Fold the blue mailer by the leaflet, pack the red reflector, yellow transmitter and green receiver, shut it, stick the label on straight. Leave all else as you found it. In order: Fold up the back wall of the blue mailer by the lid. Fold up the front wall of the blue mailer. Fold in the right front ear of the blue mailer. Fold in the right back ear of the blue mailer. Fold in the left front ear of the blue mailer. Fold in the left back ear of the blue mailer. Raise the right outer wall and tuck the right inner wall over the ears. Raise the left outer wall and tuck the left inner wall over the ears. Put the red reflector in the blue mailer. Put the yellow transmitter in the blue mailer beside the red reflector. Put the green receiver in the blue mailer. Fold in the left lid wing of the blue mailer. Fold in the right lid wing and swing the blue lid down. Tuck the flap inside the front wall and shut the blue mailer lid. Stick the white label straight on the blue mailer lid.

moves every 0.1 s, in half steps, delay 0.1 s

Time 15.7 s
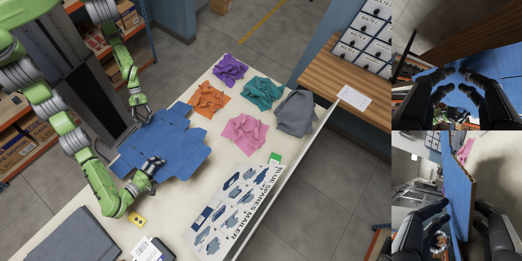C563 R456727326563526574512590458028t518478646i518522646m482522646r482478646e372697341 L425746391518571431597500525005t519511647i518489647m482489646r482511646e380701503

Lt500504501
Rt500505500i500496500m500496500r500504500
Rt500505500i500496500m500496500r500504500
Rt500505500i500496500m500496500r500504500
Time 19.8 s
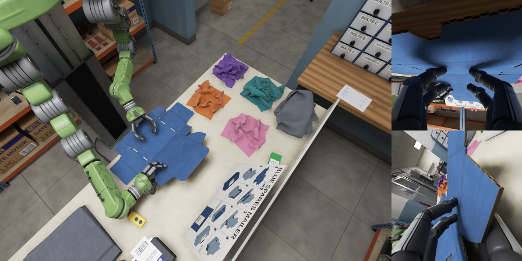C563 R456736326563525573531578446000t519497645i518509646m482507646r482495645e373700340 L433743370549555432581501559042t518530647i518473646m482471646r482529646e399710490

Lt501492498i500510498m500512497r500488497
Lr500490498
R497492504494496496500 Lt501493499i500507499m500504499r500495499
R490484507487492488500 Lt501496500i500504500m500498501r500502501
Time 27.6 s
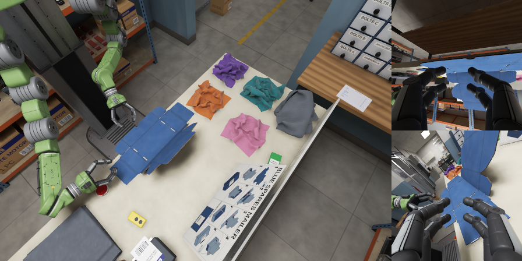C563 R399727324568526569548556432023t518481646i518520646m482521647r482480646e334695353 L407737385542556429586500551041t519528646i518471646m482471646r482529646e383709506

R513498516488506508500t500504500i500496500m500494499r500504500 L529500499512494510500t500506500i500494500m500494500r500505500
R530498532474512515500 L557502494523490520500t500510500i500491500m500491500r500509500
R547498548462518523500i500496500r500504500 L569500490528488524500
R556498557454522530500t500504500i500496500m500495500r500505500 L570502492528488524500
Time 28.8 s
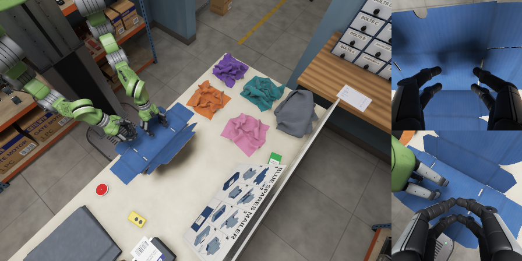C563 R417729365552585492485500401000t518493645i518505644m482506644r482494644e324709399 L444740378516596479571504571059t519538646i518463646m482462646r482538646e394704457

R440544582497530486500t500497502i500505503m500504502r500496502 L545504460530490523500
R437558570493514477500 L540504464526488521500
R441572557491502473500 L523508479515492512500
R451584545490496471500 L505518497
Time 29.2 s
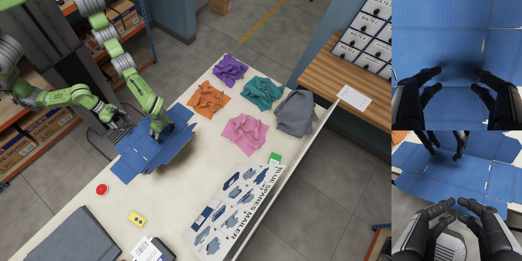C563 R404740381560577478466500406004t518490647i518510647m482509646r482491647e296710405 L453742370500600500564500577059t519538646i518463646m482462646r482538646e410690436

R475592522492490475500 L496524506
R502590499494488479500 L495526507
R534554478495492487500 L498526505
R553506467 L498526505
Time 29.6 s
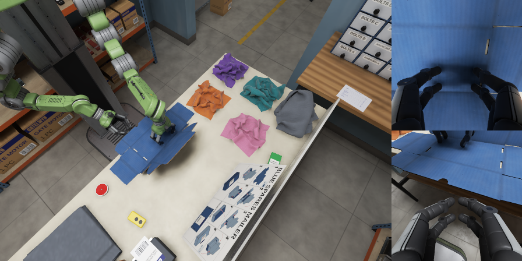C563 R401758384573565479472500404005t518490647i518510647m482510647r482490647e279707404 L453746370500600500564500577059t519538646i518463646m482462646r482538646e411690434

R546460475 Li500499501r500500501
R533428490500498500500i500501500 L498526505m500499501
R536420482501494502500 Lt500500501i500499502
R546428466500488504500 Lt500500501
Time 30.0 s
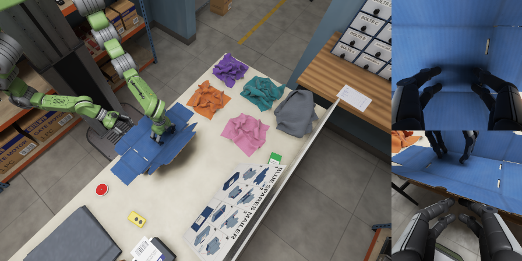C563 R409748380574564480474500404005t518489647i518511647m482510647r482490647e286709407 L453746370501600499564500577059t519538646i518463645m482463646r482538646e411691435

R556446452503486519500 Li500498502
R559464443507488537500
R552482443510492551500i500502500 Lm500498501r500500501
R542496445511496557500 Li500498502
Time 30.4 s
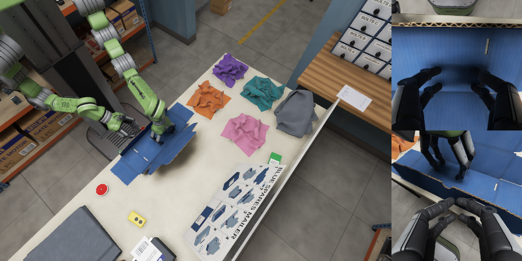C563 R419740371563577489482500402001t518489647i518506645m482510647r482490647e307713406 L453746370500600499564501577059t519537647i518463646m482463646r482538646e411690434

R534512452508498552500i500507502 Lt499501501
R526518462505500538500i500509504 Li500498502r500501502
R500502487502496517500i500511505 L496528506m500498501
R476484505500490500500i500513506 Lt500502500
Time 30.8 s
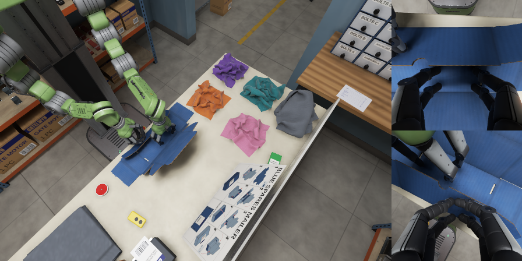C563 R424741364537593494484500401000t518489647i518503643m482510647r482490647e334709395 L453746370500600499564501577059t518537647i518462647m482462647r482538647e411690434

R463454512499484489500i500514506 Lr500501501
R464428509496476484500i500512504 Lt500503500
R473436496491462482500e476504505 Lt500501500m500499500e496508504
R484458481487452482500i500503501 Lr500501501
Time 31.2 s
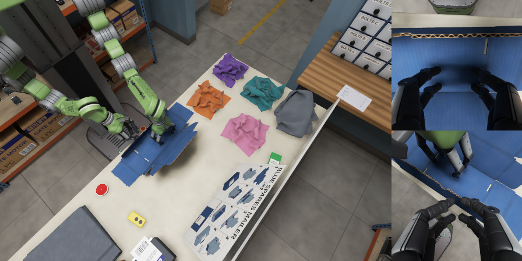C563 R417730366546589498499499400011t518489647i518517649m482510647r482490647e327708397 L453746370501600499564501577061t518539647i518462647m482462647r482538647e411690435

R487478475482448482500i500495499 Lt500499500i500498501
R488492477478446482500i500493498
R487498479478446482500i500493498
R487500478478446482500 Lt500499499
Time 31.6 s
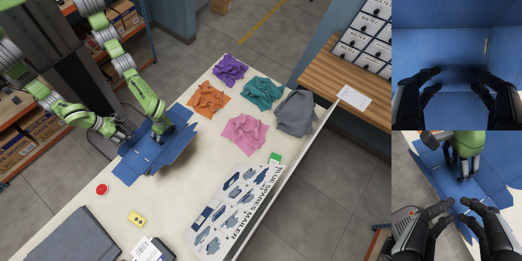C563 R414725361557582507537482409008t518489647i518513648m482510647r482490647e324710398 L453746370501600499564501577061t518539647i518462647m482461647r482538647e411690435

R487500478478446482500i500498499 Li500499501r500502501
R487500479478448482500
R487500479478448484500
R489500479477446485500
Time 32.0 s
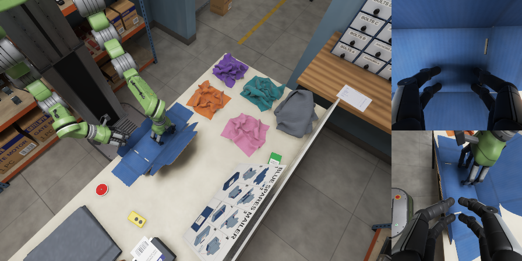C563 R411725357563575518565461434005t518489647i518511647m482510647r482490647e324711397 L453746370501600499564501577060t518538646i518462646m482462647r482538647e411690435

R489500479476446483500
R489500479478446482500
R489500479478446482500 Lm500500499
R489500479478448482500
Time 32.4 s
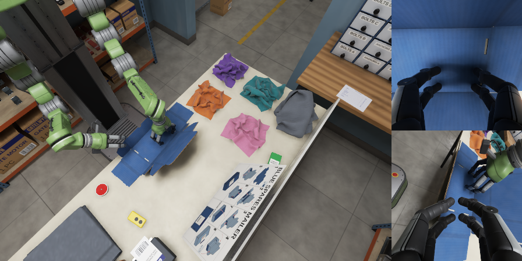C563 R408725353563571532578443473005t518489647i518510646m482510647r482490647e327711391 L453746370501600499564501577060t518538646i518462646m482462647r482538647e411690435

R489498479478448482500
R490498480478446484500
R490498480478446484500 Lm500500501
R490500480478448482500
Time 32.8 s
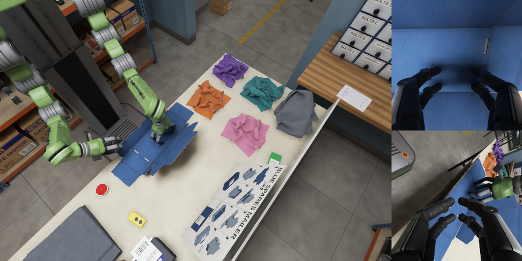C563 R405724348557569545571431515005t518489647i518510646m482510647r482490647e331709383 L453746370501600499564500577060t518538646i518462646m482462646r482538646e411690435

R487500482478448482500
R480502488482448482500
R462514505494456483500
R445524523506462481500
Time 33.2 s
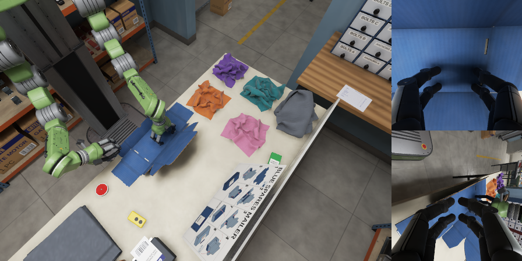C563 R401725345548568556548427549005t518489647i518510646m482510647r482490647e334703375 L453746370501600499564501577060t518538646i518462646m482462647r482538646e411690435

R445524532512472485500
R453520531512480489500
R470514520508488494500 Li500498502
R488506508
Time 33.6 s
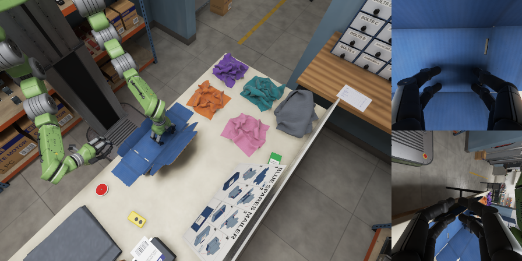C563 R389729352543558569530419550005t518489647i518510646m482510647r482490647e330688378 L453746370501600499564501577060t518538646i518462646m482462647r482538646e411690435

R499502503 Lr500501501
R503502501501500502500
R503500501
hold
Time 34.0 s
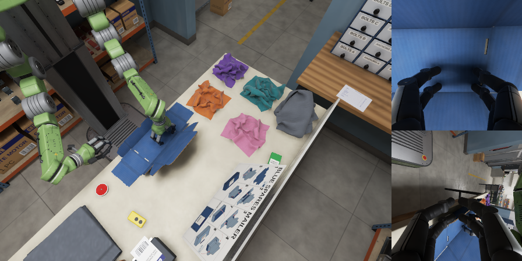C563 R388730352542557570529418549005t518489647i518510646m482510647r482490647e330687378 L453746370500600499564501577060t518538646i518462646m482462647r482538646e411690435

hold
R504516498500498500500e504500491
R507536492500496500500 Lm500501500
R518550482500494500500e519518470 Le497508504
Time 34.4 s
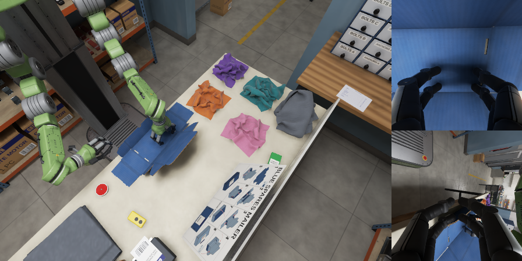C563 R389732352541557571529418550005t518489647i518510646m482510647r482490647e330686377 L453746370500600499564501577060t518538646i518462647m482462647r482538646e411690435

R531556473500494500500
R551542468500500500500
R568518466498508501500
R580504473495514503500 Lr500500501
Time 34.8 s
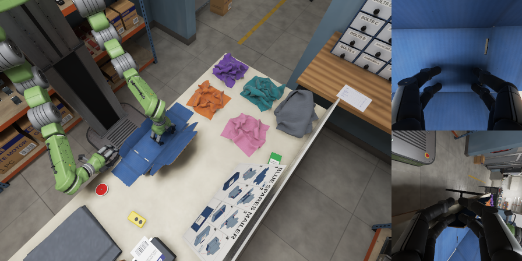C563 R397742346540556572527417549005t518489647i518510646m482511647r482490647e336691369 L453746370500600499564501577059t518538646i518462647m482462647r482539646e411690435

R585500486489516505500 Li500497501
R589498502480510510500
R586496519474502515500
R569498544467490519500
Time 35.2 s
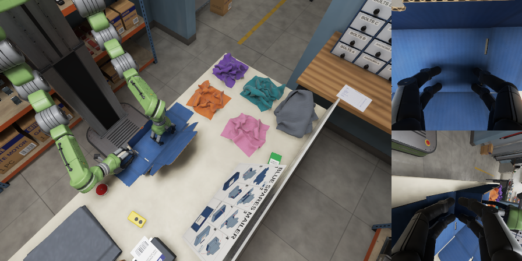C563 R415742344541566563536425555005t518489647i518510646m482510646r482490647e344693366 L453746370500600499564501577059t518538646i518462646m482462647r482539646e411690435

R546500564463476521500 Li500497502
R519502569466474517500 Lr500500502
R501504560475482513500i500502501
R505504524489498505500 Li500497502r500500502
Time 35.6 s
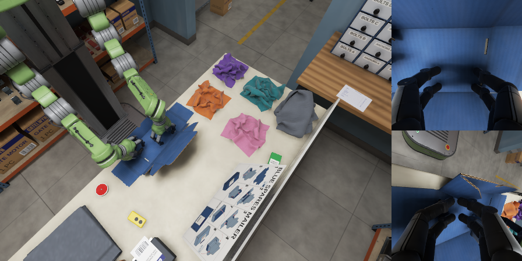C563 R423743356522584549534446577004t518489647i518509646m482510647r482490647e350693374 L453746370500600499564501577060t518538646i518462646m482462647r482538646e411690435

R523500479504512498500i500503501
R526498440515526490500
R517496413521536485500i500502501 Lm500499500
R490496404524538481500i500500501
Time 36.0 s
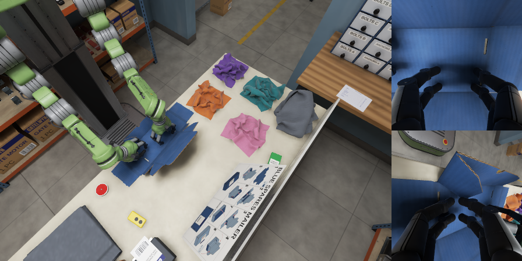C563 R427743350531581550542442570006t518489647i518511647m482510647r482490647e352692373 L453746370500600499564501577060t518538646i518461647m482463647r482537647e411690435

R459496404525536478500i500499500
R442496406524534477500 Lr500501501
R443496405524532477500 Li500498501
R485498411517528485500 Lr500502501
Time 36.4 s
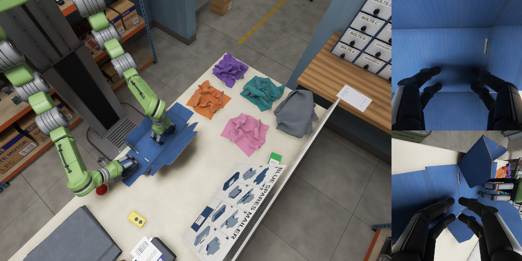C563 R419741329556564552546424545006t518489647i518511647m482510647r482490647e345693363 L453746370501600499564501577060t518538646i518462647m482462647r482538647e411690435

R536500419509524491500
R570498426503520496500 Lr500501501
R586498434500518500500
R584500467498514501500
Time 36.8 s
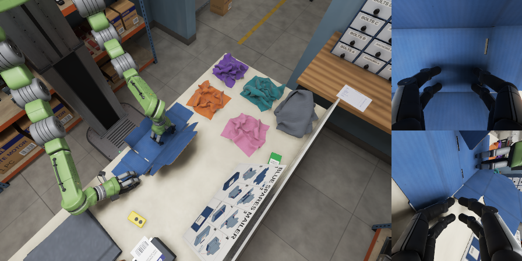C563 R427740311568556546547417531006t518489647i518511647m482510647r482490647e347688350 L453746370501600499564500577060t518538646i518462646m482462647r482538647e411690435

R573506512496508502500
R531508547496500502500
R479506564498490501500
R455506574496476502500
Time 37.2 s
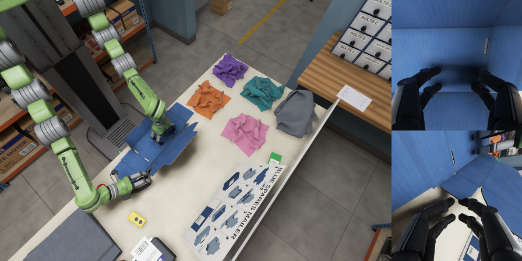C563 R437741314569557544548418531006t518489647i518511647m482510647r482490647e353686348 L453746370500600499564501577060t518538646i518462646m482462647r482538646e410690435

R458504582496464504500
R473502590490466512500
R487500594483474520500 Li500497502
R514500589476492528500
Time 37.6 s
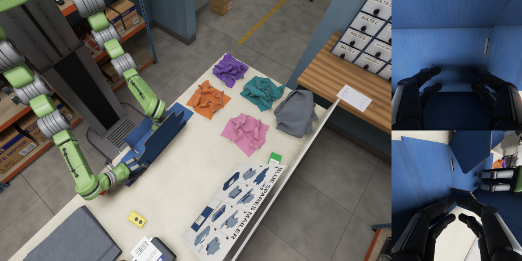C563 R428742332555564553545424546004t518489647i518510646m482510647r482490647e349692359 L453746370501600499564500577060t518538646i518462646m482462646r482538646e411690435

R546500573471514532500i500501500
R562502547475522530500
R563504522480518523500
R534502510487504513500m500502501 Lr500501501
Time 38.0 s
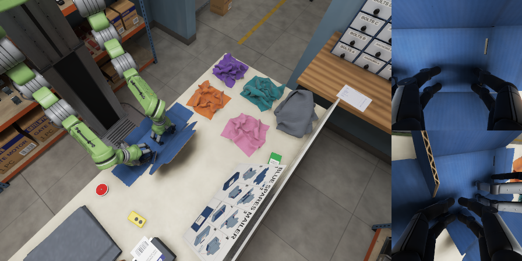C563 R437743345542584535565445553005t518489647i518510647m482509646r482490647e351693372 L453746370500600499564501577060t518538646i518462647m482462647r482538646e411690435

R496498509494486505500m500503501
R462486510494472505500m500501500
R446470514489464510500
R451456509480470519500 L498512505m500501500
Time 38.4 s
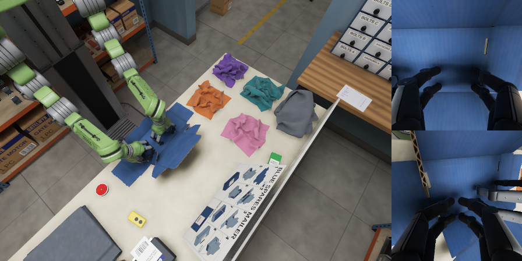C563 R434741347532589533560454565005t518489647i518511647m482511647r482490647e354692374 L453746370500600499564501577060t518538646i518462647m482462647r482538646e411690435

R469444500471486526500 L502490504e501498497
R483454497477496521500 L504482503e503498496
R491478500489498510500 Li500501500
L496494502i500502499r500499500
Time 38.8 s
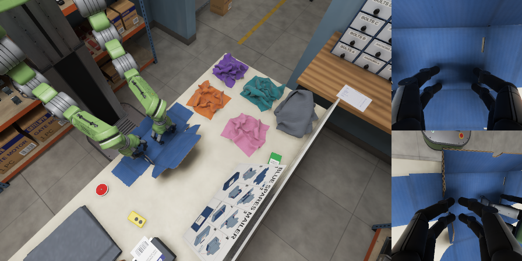C563 R428732347517596521559473576005t518489647i518511647m482511647r482490647e354686377 L454744370500600500564500577063t518538646i518459648m482462647r482539647e411689434

Lr500499499
Li500502499
Li500501499
hold
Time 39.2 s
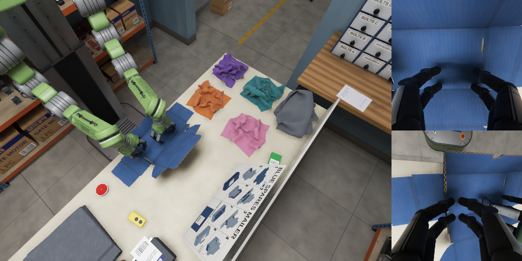C563 R427732347516597520558474577005t518489647i518511647m482511647r482490647e355685377 L454744370500600500564500577060t518538646i518462647m482462647r482538647e411689434

R499502503 L499498503
R499502503
hold
hold
R499480503492500506500t500497500i500504500m500503500r500496500 L500476513500498500500t500496501i500504500m500504500r500496500
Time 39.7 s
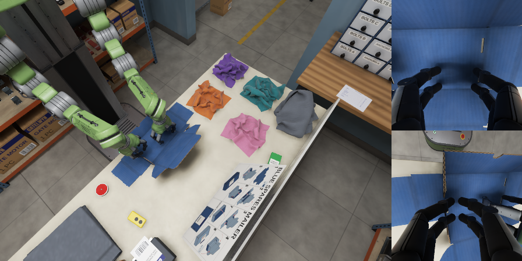C563 R427732347516597520558474577005t518489647i518511647m482511647r482490647e355686377 L454743370500600500564500577059t518538646i518462646m482462647r482538646e411689434

R503464505482500513500t500491500i500509500m500509500r500491500 L503452528498496501500t500491501i500509500m500510500r500491500
R517464521479500515500t500486500i500514500m500514500r500486500 L504432547492496506500t500488500i500512500m500512500r500488500
R530476537479500517500t500483500i500517500m500518500r500482500 L508426565485494514500t500488500i500512500m500512500r500488500
R538492544482500513500t500482500i500519500m500519500r500481500 L511448575472496525500t500487500i500512500m500512500r500488500
